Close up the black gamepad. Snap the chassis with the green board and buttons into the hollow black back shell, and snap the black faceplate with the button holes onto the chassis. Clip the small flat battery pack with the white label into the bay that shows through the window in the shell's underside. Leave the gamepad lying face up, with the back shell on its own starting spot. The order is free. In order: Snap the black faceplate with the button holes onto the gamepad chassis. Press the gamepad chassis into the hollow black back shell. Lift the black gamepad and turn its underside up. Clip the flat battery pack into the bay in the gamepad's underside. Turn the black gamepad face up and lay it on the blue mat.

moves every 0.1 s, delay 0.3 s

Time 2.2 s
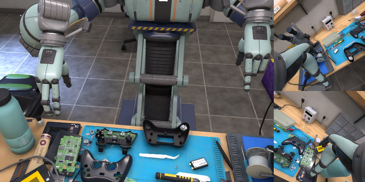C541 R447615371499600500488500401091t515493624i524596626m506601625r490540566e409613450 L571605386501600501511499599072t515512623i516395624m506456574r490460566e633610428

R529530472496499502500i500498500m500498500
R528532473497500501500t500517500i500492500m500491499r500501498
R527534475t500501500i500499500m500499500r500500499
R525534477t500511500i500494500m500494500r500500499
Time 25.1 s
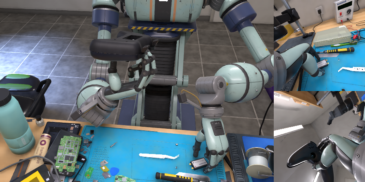C541 R494578370511405529593500463057t516508625i524581625m507581625r490543556e462649447 L543658351480598492467501594024t515480624i515426625m506457575r490460566e613629425

Lt500495500i500504500
Li500505500
Lt500494500i500505500
Lt500494500i500505500
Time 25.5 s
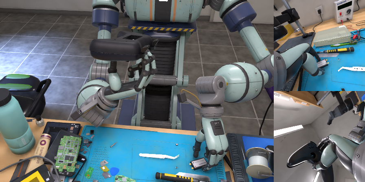C541 R494578370511405529593500463057t516508625i524581625m507581625r490543556e462649447 L543658351480598492467501594019t515478625i515431625m506457574r490460566e613629425

Lt500493499i500505500
Lt500492499i500503500
Lt500493498i500505498m500500499
Lt501487496i502511496m500500497r500499498
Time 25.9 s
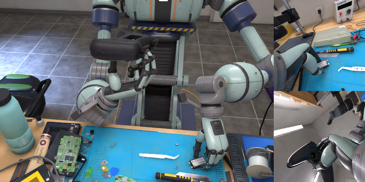C541 R494578370511405529593500463057t516508625i524581625m507581625r490543556e462649447 L543658351480598492467501594014t515475625i515436626m506457575r490460566e613629425

L501499500t501480494i503517494r500500497
L501491501m500500497
L500482501t501483496i502514496m500500497r500500497
R500498503 L500478502t501489498i501509498m500500497r500500497
L500479502t501491498i500508498m500500497
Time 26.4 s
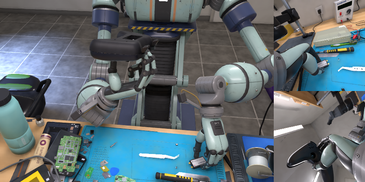C541 R494578370511405529593500463057t516508625i524581625m507581625r490543556e462649447 L543658351480598492467501594012t515474624i516437625m506456572r490460564e613629425

L500487501m500500497r500500497
Lt501492498m500500497
Lm500500497r500499497
hold
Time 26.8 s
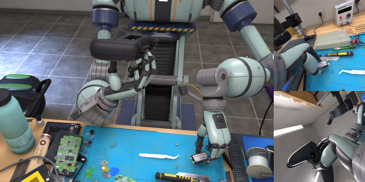C541 R494578370511405529593500463057t516508625i524581625m507581625r490543556e462649447 L543650351480598492467501594012t515473624i515436626m506456569r490460561e613626423

Lm500499498
Lm500499498r500499499
L500498502
L500494502500502500500
L499488502499506499500
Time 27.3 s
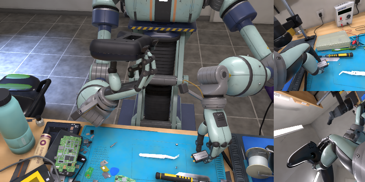C541 R494578370511405529593500463057t516508625i524581625m507581625r490543556e462649447 L543649351480598492467501594013t515473624i515436626m506455564r490459557e612625423

L497480503498510498500
L496472505497514497500e502486494
L496467505496516496500e504481493
L495464505496517496500
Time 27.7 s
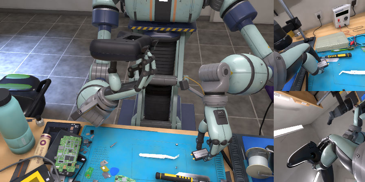C541 R494578370511405529593500463057t516508625i524581625m507581625r490543556e462649447 L543645351481598492475503597013t515473624i515436626m506455563r490458557e613623422

L495463505497518496500
L495464504497519496500
L495464504496519497500
L495464505496518497500
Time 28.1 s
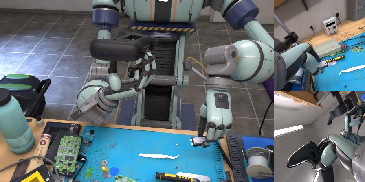C541 R494578370511405529593500463057t516508625i524581625m507581625r490543556e462649447 L541632353484598491497509600013t515473624i515436626m506455563r490458557e616617421

L495463505497518496500
L495463505497518496500
L495464505496518496500
L495465505496518496500
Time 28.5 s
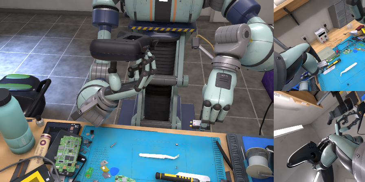C541 R494578370511405529593500463057t516508625i524581625m507581625r490543556e462649447 L538615354488599490529513595013t515473624i515436626m506455563r490458557e617607418

L495463505496518496500
L495463505496518497500
L495464505497518497500
L495464505497518496500
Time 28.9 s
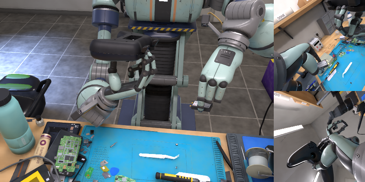C541 R494578370511405529593500463057t516508625i524581625m507581625r490543556e462649447 L536599355491599487555516582013t515473624i515436626m506455563r490458557e615599416

L494465506496518496500
L493466507496518496500t501490498i502511497r500499499
L492468508496518496500t501492498i501509497
L490470508496517496500t501491498i501510497
